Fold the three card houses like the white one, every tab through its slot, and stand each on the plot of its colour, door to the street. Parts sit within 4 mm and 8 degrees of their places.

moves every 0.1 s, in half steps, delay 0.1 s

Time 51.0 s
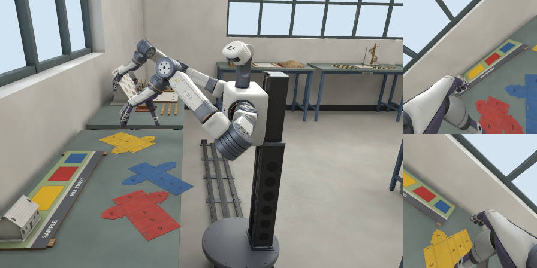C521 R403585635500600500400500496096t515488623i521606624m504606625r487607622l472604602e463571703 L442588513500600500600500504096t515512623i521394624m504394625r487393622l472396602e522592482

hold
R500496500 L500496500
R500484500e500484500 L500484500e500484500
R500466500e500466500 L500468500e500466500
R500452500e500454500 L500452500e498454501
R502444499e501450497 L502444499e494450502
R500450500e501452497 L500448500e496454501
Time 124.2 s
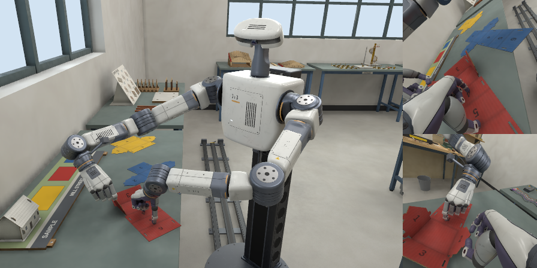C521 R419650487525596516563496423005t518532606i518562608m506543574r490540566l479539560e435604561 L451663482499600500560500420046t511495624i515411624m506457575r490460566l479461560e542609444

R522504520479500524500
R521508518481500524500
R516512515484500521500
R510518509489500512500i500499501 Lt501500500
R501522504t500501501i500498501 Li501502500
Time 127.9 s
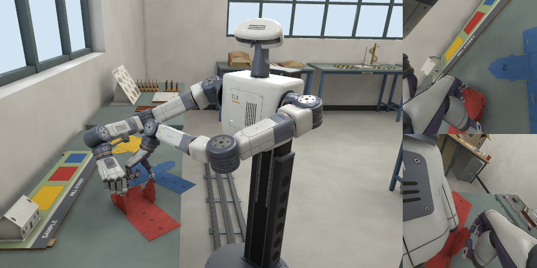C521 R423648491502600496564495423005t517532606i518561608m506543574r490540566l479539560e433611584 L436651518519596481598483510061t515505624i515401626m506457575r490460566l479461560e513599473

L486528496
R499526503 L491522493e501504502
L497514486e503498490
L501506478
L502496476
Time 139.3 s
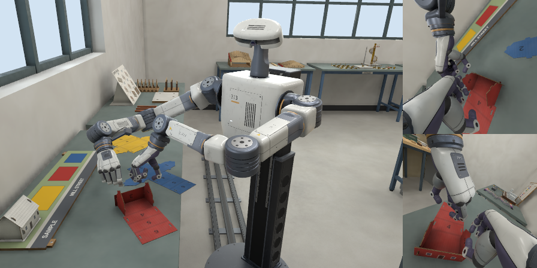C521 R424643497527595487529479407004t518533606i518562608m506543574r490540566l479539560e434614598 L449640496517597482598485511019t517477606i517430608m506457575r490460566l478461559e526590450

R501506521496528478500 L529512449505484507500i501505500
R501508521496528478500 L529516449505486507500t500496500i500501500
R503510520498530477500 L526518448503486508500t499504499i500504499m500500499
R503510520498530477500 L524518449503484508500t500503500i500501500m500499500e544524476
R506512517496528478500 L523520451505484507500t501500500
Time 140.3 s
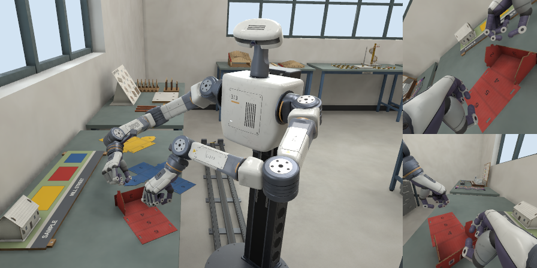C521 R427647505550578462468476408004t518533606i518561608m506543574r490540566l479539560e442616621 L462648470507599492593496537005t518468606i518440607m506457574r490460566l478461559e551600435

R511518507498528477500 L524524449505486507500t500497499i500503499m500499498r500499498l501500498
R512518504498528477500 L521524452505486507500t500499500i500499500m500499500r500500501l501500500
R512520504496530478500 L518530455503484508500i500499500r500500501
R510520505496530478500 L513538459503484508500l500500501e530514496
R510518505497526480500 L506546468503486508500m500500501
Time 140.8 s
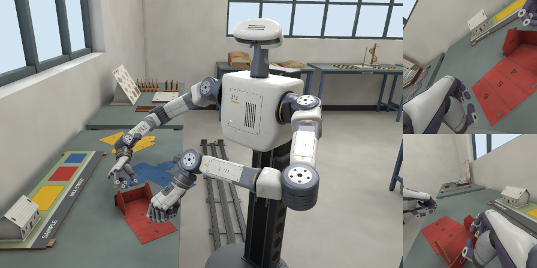C521 R430652506553566447442483421004t518533606i518561608m506543574r490540566l479539560e446616628 L467654457501600496587501549004t518467606i518439607m506456574r490460566l479461559e562604431

R505516502 L498548482502488506500
R503518501 L495546493501492504500
R499516498500500500500 L492534496501496502500
R500514500 L495524498
R500518500
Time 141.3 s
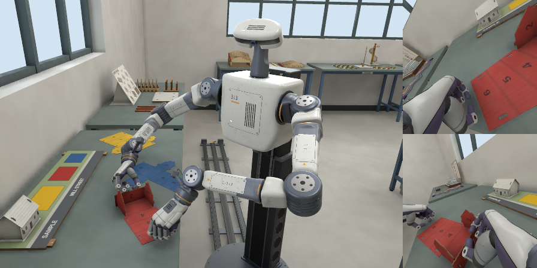C521 R431655506552561440431487428004t518533606i518561608m506543574r490540566l479539560e447616630 L467665453497600498583504556004t518467606i518439607m506456574r490460566l479461559e565609433

R502522499
R502524499i499500500
R502526499t499499501
R502526499t500501500i500497499m500500499r500500499l500500499
R502526499t500504500i500495499m500500497r500500497l500500497
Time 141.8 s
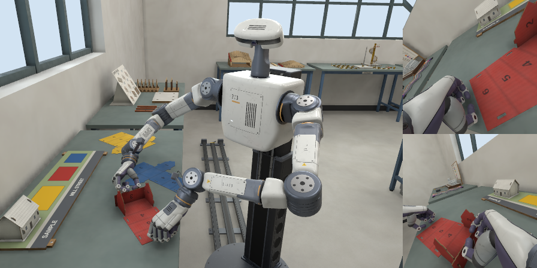C521 R431656506551561439431486429004t518533605i519561607m506543574r490540566l479539560e448617630 L467666453497600497583504556004t518467606i518439607m506456574r490460566l479461559e565610433

Rt500505499i500494498l501500497
Rt500504500m500500497r500500497
Rm500500497r500500497l501501498
Rm500500497l500500498
Rm500500497r500500497l500500498 L496502499
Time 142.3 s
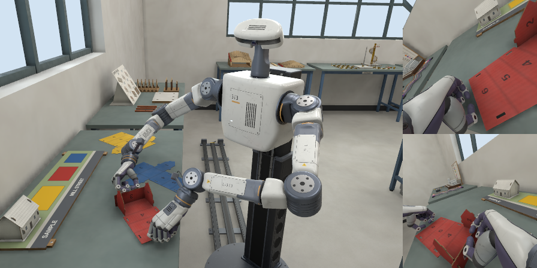C521 R431656506551561439431485429000t517536603i519560606m507543569r490540562l479540556e448618629 L467666453497600497583504556004t518467606i518439607m506456574r490460566l479461559e565610433

Rt501500502i500497500m500500497r500500497l500500498
Rm500500497l500501498
Rt501499502i500498500m500500497r500501498l500501498
Ri499499501m500501499l500501499
Rt500498503m500501501r499502500
Rt500497503i499500501m500500503r499501502l500500502
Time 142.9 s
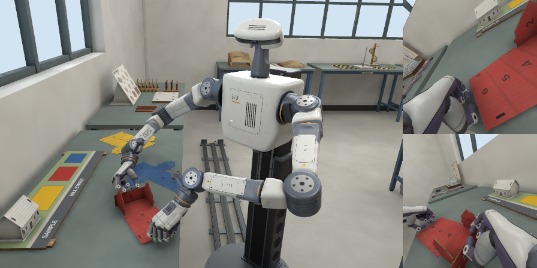C521 R431656506551561439431485429000t518537603i519560606m507544565r491540558l479541553e448618629 L467666453497600497583504556004t518467606i518439607m506456574r490460566l479461559e565610433

Rm500500504r500500503l500499503 L494506500
Rm500499504r500500504 L490512501500502500500
Rr500500503l501499502 L488512502
Rm500500502 L491508503
L491504505
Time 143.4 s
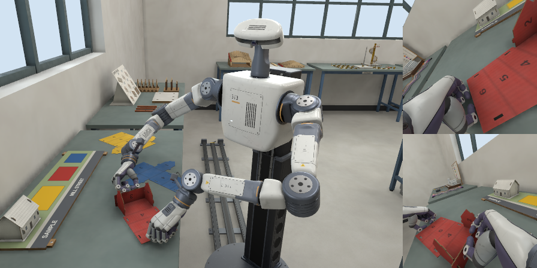C521 R431656506551561439431485429000t517536603i519560606m507543570r490541562l478540556e448618629 L466668453497600497583504556004t518467606i518439607m506456574r490460566l479461559e564610434

Rm500501500 L494502506
Rm500500499r500500499 L493496505
L493490505
Rl500500499 L493482505
L492478507
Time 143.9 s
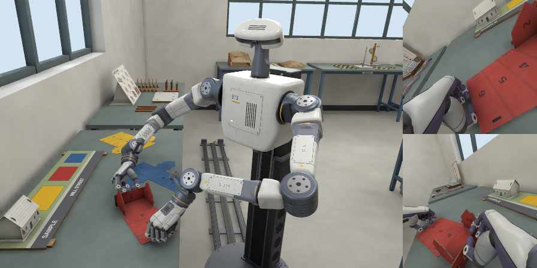C521 R431656506551561439431485429000t517536603i519560606m507544570r490541562l479540556e448617629 L465667454497600497583504556005t517467606i518439607m506456574r490460566l479461559e563611434

L489472510
L486468515i500500501e484480497
L481464524t503500501
Rt500498502m500500499 L477466531
Rr500500499 L472470540
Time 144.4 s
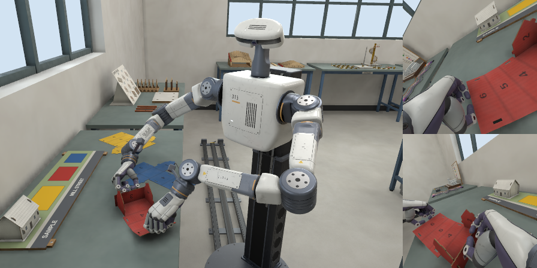C521 R431656506551561439431485429000t517536603i519560606m507544569r490541562l479540555e448617629 L464660455497600497583504556005t516467606i518439608m506456574r490460566l479461559e560607433

L472476540502502499500
Ri500499501 L486488515512502504500t503500500
Rm500500499l500501499 L508498482524500513500
Rt500499502r500501499 L526514455530498519500t501500500
Rm500500499 L529532451533500522500t499500500
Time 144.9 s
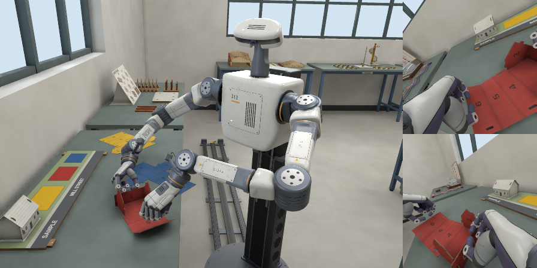C521 R431656506551561439431485429000t518536603i519559606m507544568r490541561l478540555e448617630 L461653461492600505583503556005t519467607i518439608m506456574r490460566l479461559e560607434

L520552465533500522500i500500499e580524493
Rt500498502 L508562482533500522500t499502500i500498499
Rt500497503i499500501 L494550502533500522500t499502500
Rm500500501r500499501l501499501 L486530514531500521500t499504500i499497500
Rm500500502 L481508524533500520500
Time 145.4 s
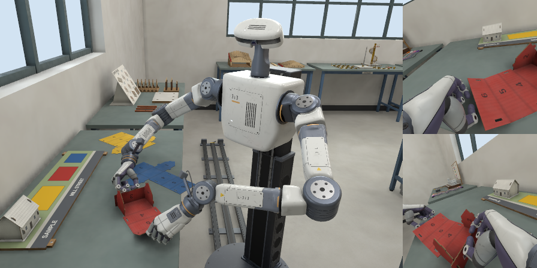C521 R431656506551561439431485429000t518536603i519560606m507544568r490542560l478541554e448617629 L464664456473590533582503557006t518468606i518437607m506456574r490460566l479461559e578613433

Rr500499502l501499502 L478492527533500522500t499504500i499497500
Rl500500501 L475484530533500522500t500503500i500497500
L472482535533500520500t500503500i500496500
L470484540524500515500t500503500
Rr500500499 L467486546513500506500t499504500i499496500
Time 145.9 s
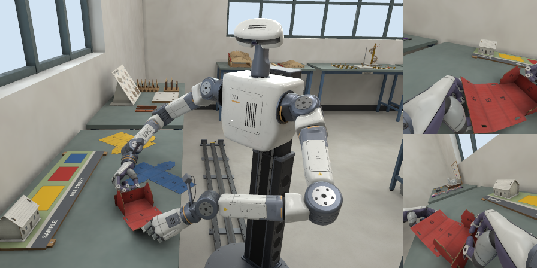C521 R431656506551561439431485429000t518536603i519560606m507544569r490541562l479540556e448617629 L459661464458571557582502557014t517473606i517433608m506456574r490460566l479461559e580619435

L464490549t500503500
Rt500498502 L464494547500502500500t500503500e464516517
Ri499499501m500500499l500500499 L466500548494502496500e457514517
L466502546486500490500t501501500
Rr500501499 L464502547478500485500i500501500
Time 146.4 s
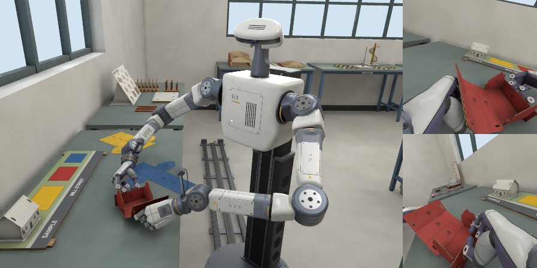C521 R431656506551561439431485429000t518536603i519559606m507544569r490541561l478540556e448617630 L451658476457567560582502557020t516477606i517429608m506456574r490460566l479461559e572624440

Rm500500499 L466502546474500482500t500499500
Rl501501499 L469502539475500483500
L475500532478500485500
L480498522484500491500
L485500518494500494500
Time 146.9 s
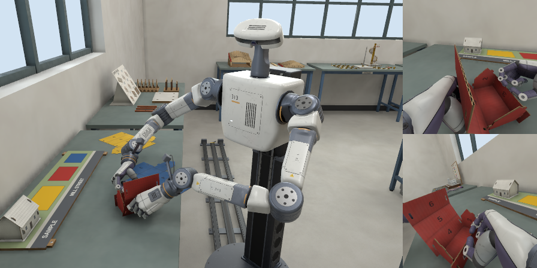C521 R431656506551561439431485429001t517536603i519559606m507544568r490542560l479540554e448617630 L444659486467583545583502556019t516477606i517430608m506456574r490460566l479461559e557624446

Rl500500501 L489504512t501500501
Rm500500501 L489504510
Rt500498503 L490504508t502500501
Rr500500501 L492504507
L492504507
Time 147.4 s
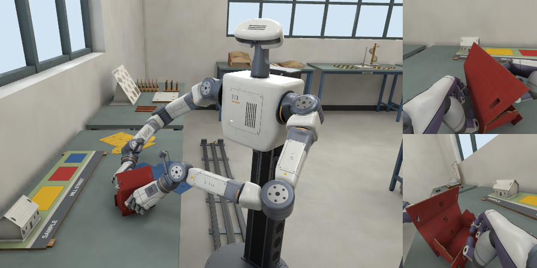C521 R431656506551561439431485429000t517536603i519559606m507544568r490542560l479541555e448617630 L442659490469585543583502556019t516477607i517430608m506456574r490460566l479461559e552624448

L491504510
Rl500499500
Ri499500502 Lt503500501
Rm500500501 Lt504500501
Rl501500501
Rr500499501
Rt500497503i499501502m500500501 L499502503497504503500t505501501
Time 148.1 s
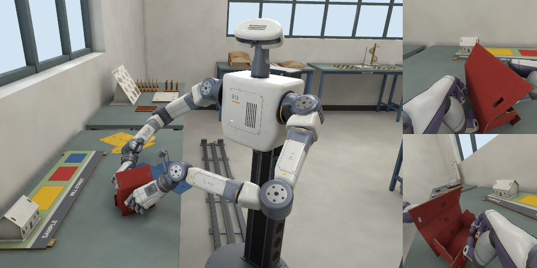C521 R431656506550561439431485429000t517536603i519559606m507543569r490542561l479540556e448617630 L441659491469585543583501556018t515476606i517430608m506456574r490460566l479461559e552624448

Rr500499501l500500501 L509498495490516508500e516486479
Rm500500502r499500501 L520480491482524510500
L523446494479528512500t502501501
Rt501498502i500500501 L518422504481530513500t498500500
Rm500500499 L505416513481530513500t497500500
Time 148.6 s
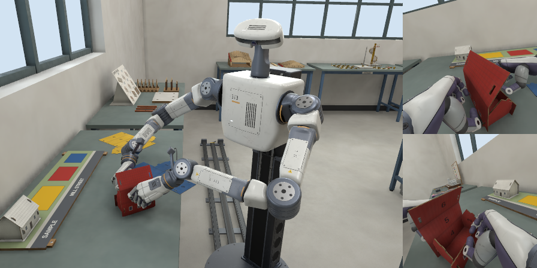C521 R431656506551561439431485429000t517536603i519559606m507543571r490541563l479540557e448617630 L445651490469587537590515540019t520477607i517430608m506456574r490460566l479461559e555620443

Rr500500499l500500499 L493426517481530511500e486444473
Rt500499502m500500498 L488448519481530511500e481450481
Rm500500498r500501498l500500498 L483470519479532514500e481462490
L480496520481530513500e482476498
L478512521481530513500
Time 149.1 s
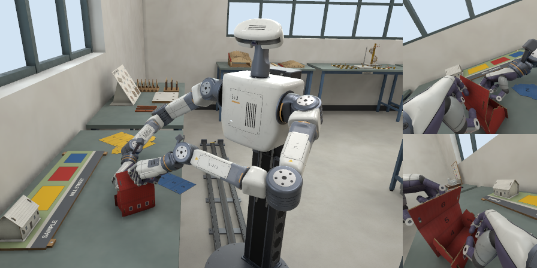C521 R431656506551561439431485429000t518536603i519559606m507543569r490541561l478540556e448617630 L444637495468590530595530511019t517477607i517430608m506456574r490460566l479461559e552608437

Rt500497502 L478520521481530513500
Rt500497503l501500500 L478522521481530513500
Ri499501502m500500501r500499501l501500501 L477526519479530512500
R504520501503500497500i499500501 L478528516479530512500i500499500
R504512505503504497500t500499502 L481528513481530511500
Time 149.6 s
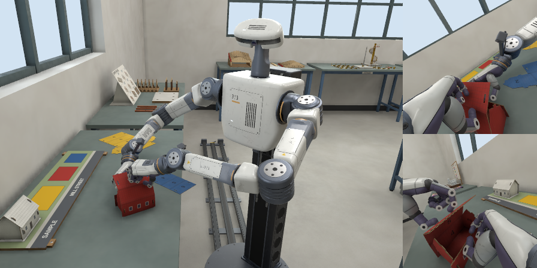C521 R431656506551561439431486429000t518536603i519559606m507543569r490541562l479540556e448617629 L439641500465591522589540479018t517476606i517430608m506456574r490460566l479461559e547603438

R502504506t500498502m500500499r500500499 L484524508481530513500
R502496506l500500499 L487518505481530513500
R499490509 L490514501481528513500
R493486515t500498502m500500501r500500501l501500500 L494508500481528513500
R482490528t500498502i500502501m499500505r500500505l500499504 L495506498481530513500i500501500
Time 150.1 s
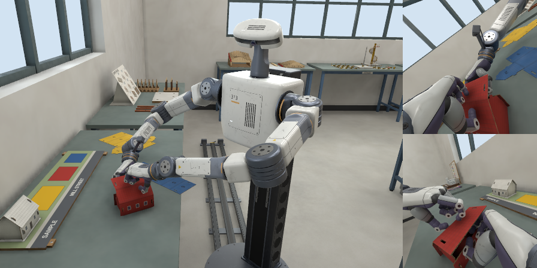C521 R431654508550561439430487430002t518535605i518559607m507543568r490541561l479540555e447614631 L435646501459590517575543450019t517477606i517429607m506456574r490460566l479461559e540590438

R471498544 L494506496479530514500
R474500539500502500500m500500504r500499503 L494504496484520510500
R488502519r500500501
L501502497
hold
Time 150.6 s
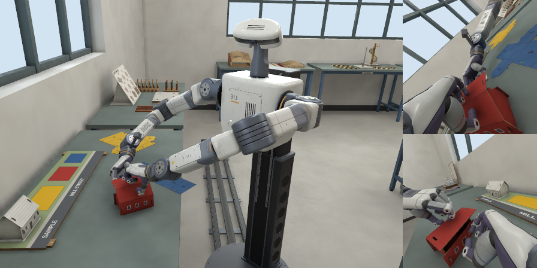C521 R426654515550561438429487430004t517533607i518562608m507543574r490540566l478539559e449612636 L434646500455588514562542433019t517477607i517429607m506456574r490460566l479461559e531571444

L499502498499500498500
hold
Li500501501
R500500500 L500502500
L499500498
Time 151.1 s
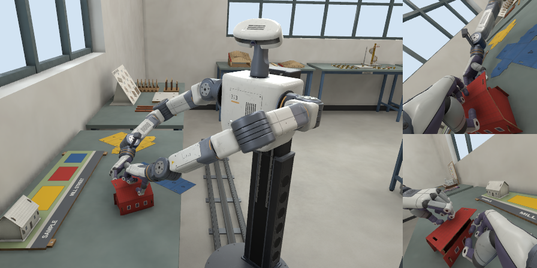C521 R426654515550561438429487430004t518533607i518562608m507543574r490540566l478539559e449612636 L434646500455588513562541433019t517477607i517430607m506456574r490460566l479461559e530569444

R497498503 L499502498498504501500
R493494509500498500500t500494500i499506500 L499502498495508504500
R490492514504490505500t498484502i497517501 L497502499490516508500
R488490515510484511500i498517501 L497502497484522510500e480476522
R488488515514480514500t498489502i498511501 L497506499477518500500e475462532
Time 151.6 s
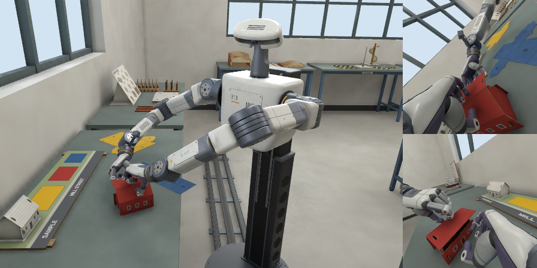C521 R425652517551563442433487427019t517523608i517572609m507543574r490540566l478539559e449612637 L434646500453587513555540427019t517477607i517430608m506456574r490460566l479461559e528566446

R488488515514478514500t499494500 L498508501472508487500i500500499e469448545
R488488515514478514500 L499510503470502481500i500501499
R486488515514478514500t500498499 L499512503472500482500
R487488517514478514500 L500514500475500483500e467452567
R488488515514480514500 L500512500478500487500
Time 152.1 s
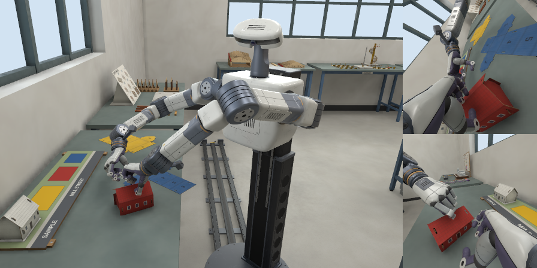C521 R422650521551576460449489415031t515515608i516579609m507543574r490540566l478539559e446608635 L434648499463593495553516417019t517477607i517429607m506456574r490460566l479461559e520553458

R488490515515480514500 L499512498481498490500i500501501
R489490512515478514500 L499512498487498492500
R489488512514478514500 L501512497492500494500e491494522
R489490510514478514500 L501514496e497506503
R492494507514480514500 L502514495499500498500e500510494
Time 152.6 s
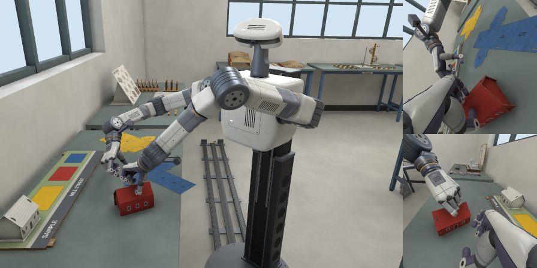C521 R419647526547585477465494406032t515514608i516579609m507543574r490540566l478539559e442605631 L434649499469594483554503416020t517477607i517429607m506456574r490460566l479461559e515546470

R495496504514480514500 L502516495t500499500e499512492
R496498501 L502516495i500501501e499512492
R496500499503496503500 Lt500497499i500503500m500500499r500500499l500500499
R497502499 Lt500496499i500504500m500500497r500500497l500500498
Ll501500497
Lm500500497r500500497
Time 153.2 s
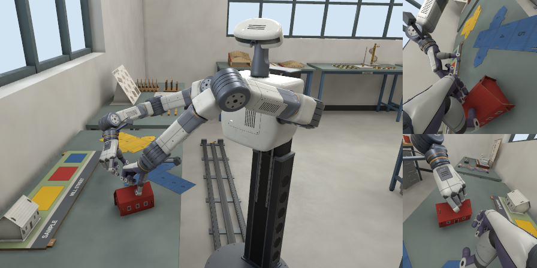C521 R418646528541591491478500402032t515514608i516579609m507543574r490540566l478539559e440605628 L434650498470594483554502416020t517477606i517427606m506456573r490460565l479461559e515547469

Lm500500497r500500497l500499498
Lm500500497l500499498
R500500500
Lm500500498r499499499
hold
hold
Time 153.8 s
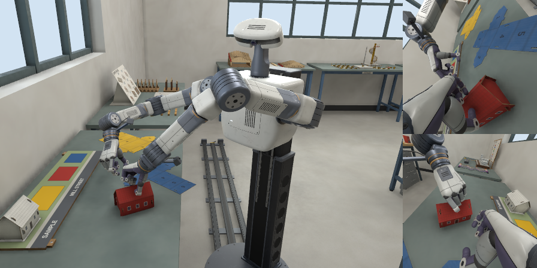C521 R418646528541591490478500402032t515514608i516579609m507543574r490540566l478539559e440604628 L434650498470594483554502416020t517476606i517427606m506456568r490460561l479460555e515547469

R504490488498486507500t500495509i500509513 L501504497t500498500i500502501
R510480480499472515500t500491515i500510515 L503492497t500499500i500501500m500500501r501500500
R516468467498464520500t500491513i500508511 L507472491t500502500i500498500e514476493
R523462462497464520500 L517454483500498500500t500504500i500498500r500500501l500500501e529464479
R529462456496466518500 L544454469502490499500t500505500m500500503r500500502l500500502e546460456
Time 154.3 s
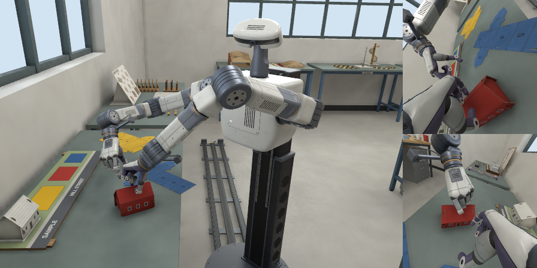C521 R420641523533594496497497400046t516505622i515589624m507543574r490540566l478539559e438606624 L435646497470594483554502416020t516476606i517427606m506456568r491459561l479460555e517545469

R533468454496466518500 L567466455506482498500m500500504r499500504e560466436
R533478450497466520500 L579474447509476497500i500499501m500500504r500501503l500500502e570468433
R534488447497466520500 L578478445509476495500m500500503r500500502l500500502e570468441
R536498447497466520500 L579478447507476495500r500500502
R535502449496466518500 L577478447507476495500
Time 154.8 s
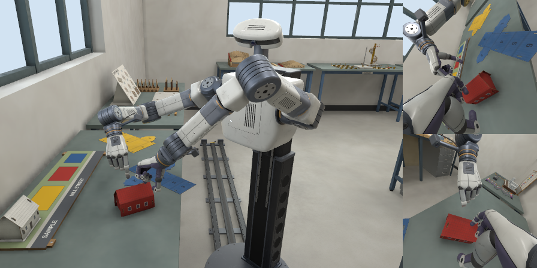C521 R428635511516599500528496404047t515505623i515589624m507543574r490540566l478539559e434608610 L453638485475595483568505426024t517480606i517426607m506456573r490460565l478460558e532536455

R534506454498466518500 L579478447507476495500m500500501l500501501
R528504458498468518500 L577478447507476495500
R520504472498478513500 L561482457505480496500
R511502483498490507500 L542488470503486497500l501500501
R506502492499496503500 L532492478503490497500
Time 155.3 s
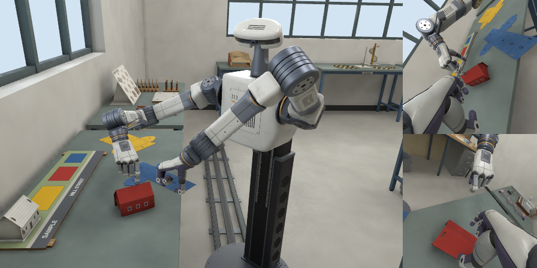C521 R434636501502600501551500414047t515505623i515589624m507543574r490540566l478539559e433610597 L471633472481597485581506441024t517480606i517425607m506456574r490460566l478461559e551529444

R504502494498496501500 L531492479503490497500
R504502494499496503500 L535488473503488497500e548498481
L546486467504486499500e566506470
R501500497 L558484460505482496500e588512462
L569482454505480496500e602516464
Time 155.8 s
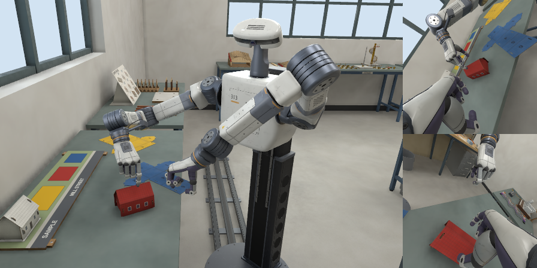C521 R435637500500600500554500416047t515505623i515589624m507543574r490540566l478539559e433611595 L481630466484598486587507451024t517480606i517425607m506456574r490460566l479461560e562528440

L572480453505480496500e610522469
L576478450507478495500e623532471
L577478447507476495500e635550473
L579478447507476495500e639570480
L580478444507476495500e639586491
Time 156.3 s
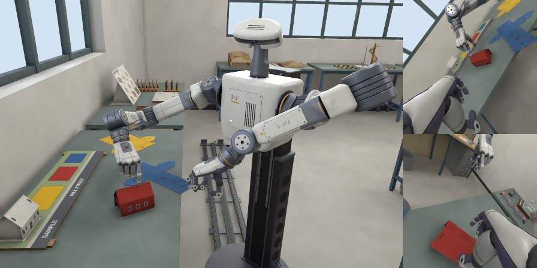C521 R435637500500600500554500416047t515505623i515589624m507543574r490540566l478539559e433611595 L500624453490599489595506470024t517480606i517425607m506456574r490460566l479461560e593536432

L578478445507476495500e635592503
L578478445507476495500e620600515
L579478447507476495500e607596526
R500500500 L580478444507474495500e593588535
L576478445507474495500e575572537
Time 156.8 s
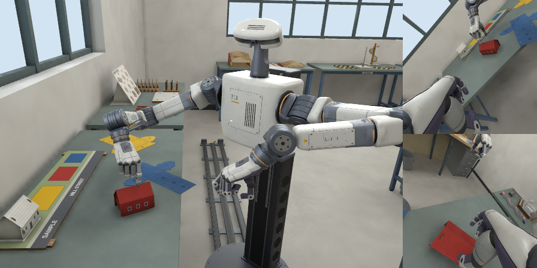C521 R435637500500600500554500416047t515505623i515589624m507543574r490540566l478539559e433611595 L521618439495600494599504491024t517480606i517425607m506456574r490460566l479461560e626560434

L569480450507476495500
L557484458507476495500
L542486468507476495500
L527492480505480496500
L511496490
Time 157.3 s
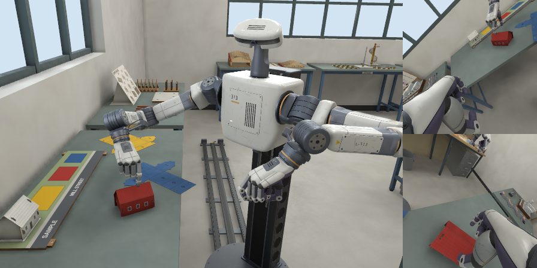C521 R435637500500600500554500416047t515505623i515589624m507543574r490540566l478539559e433611595 L536614429499600500599501513024t517480606i517425607m506456574r490460566l479461560e641574442

hold
hold
hold
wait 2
L503500501
R501498502
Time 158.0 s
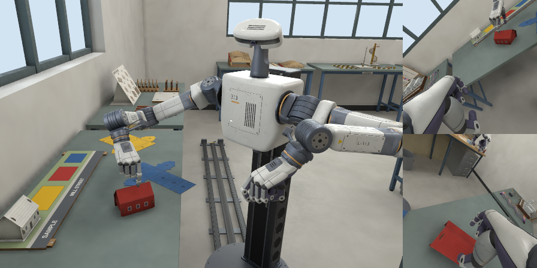C521 R435637500500600500554500416047t515505623i515589624m507543574r490540566l478539559e433611595 L537614428500600500599500515024t517480606i517425607m506456574r490460566l479461560e642574443

hold
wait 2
L500500500
Rt500498501i501503501m499500505r500500501
Rt500493502i502507502m499503521r500497512l501499504
Rt500488501i504513501m498524542r499507538l501501526
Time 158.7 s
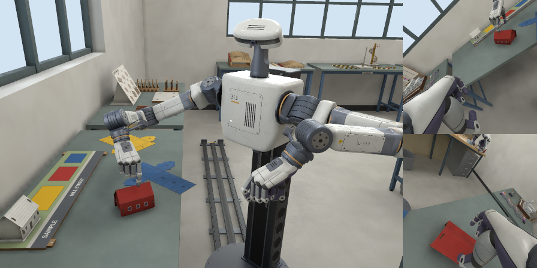C521 R435636500500600500554500416049t515503624i516591624m506543577r490540567l478539559e433611595 L538614428500600500599500515024t517480606i517425607m506456574r490460566l479461560e642575443

Rt500486499i505512499m498555544r496541553l497524546
Ri504508499m499553529r498568541l492559540
Rm500540509l492563517
Rm500518500r500526501l496538498
Rr500510498l500515494
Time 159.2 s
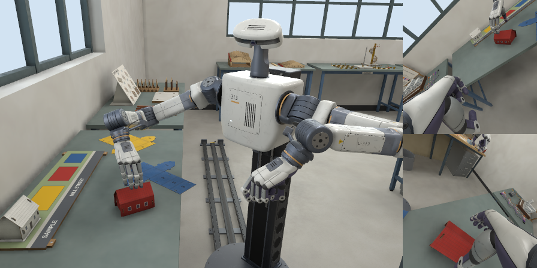C521 R435636500500600500554500416096t515488623i521605624m504601626r488601623l472595607e433611595 L538614428500600500599500515024t517480606i517425607m506456574r490460566l479461560e642575443

R500502500i500498501m500501500r500501499l501504498
R500514500t500505501i500495501m500497500
R497528499500502500500t500502501i500498501m500498500
R497542499m500499500
R497552499500502500500
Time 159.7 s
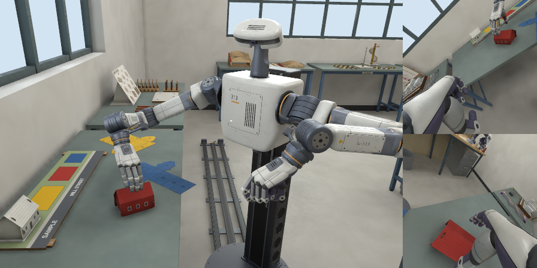C521 R435640500500600500553500415096t515491624i521603625m504604625r488604622l472602603e433612596 L538614428500600500599500515024t517480606i517425607m506456574r490460566l479461560e642575443

R499556498500502500500
R499554498500504500500
R500542500
R500530500500502500500
R500514500
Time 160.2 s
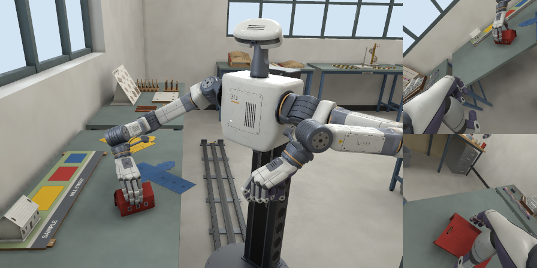C521 R435653499500600500551500414096t515490624i521603625m504604625r488604622l472602603e436616597 L538614428500600500599500515024t517480606i517425607m506456574r490460566l479461560e642575443

R500506500
hold
Rt500507501i500495501m500495500r500495500l500496502
hold
Ri500495500m500495500r500495500
Rt500504500i500497500m500495500r500495500
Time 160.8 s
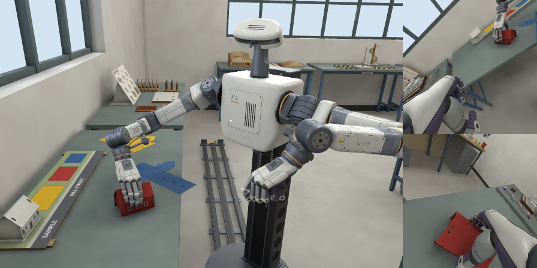C521 R435654499500600500551500414089t515495625i521599626m504600625r488600622l472599605e436617597 L538614428500600500599500515024t517480606i517425607m506456574r490460566l479461560e642575443

Rm500495500r500495500
Rt500503500i500497500m500495500r500495500
Rt499499500m500495500r500495500l500503499
Rm500501500r500501500
Rt499504501i500501500m500501500r500499500
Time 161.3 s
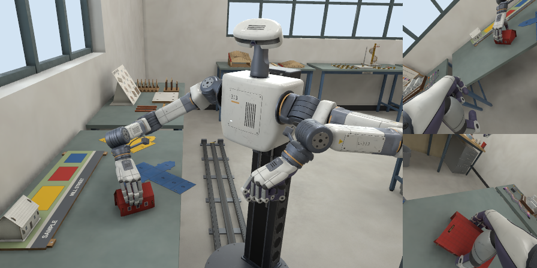C521 R435654499500600500551500414082t516497624i521595626m504594625r488594622l472599605e436617597 L538614428500600500599500515024t517480606i517425607m506456574r490460566l479461560e642575443

Rt500511501i500499500m500501500l500499500
Rt501514501i500496501m500496500
Rr500498500l500499501
Rt500510501i500494501r500497500l499498501
hold
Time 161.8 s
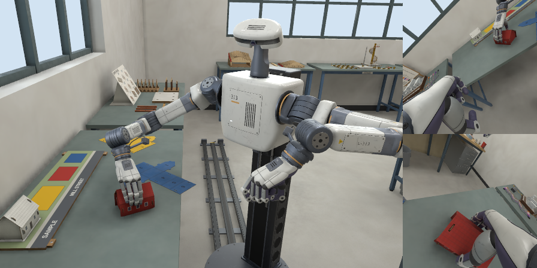C521 R435654499500600500551500414080t516500625i521596626m504595625r487595621l473597606e436617597 L538614428500600500599500515024t517480606i517425607m506456574r490460566l479461560e642575443

Rr500496500l500501500
hold
hold
R500492500l500499501
R500480500
R496460501500504500500
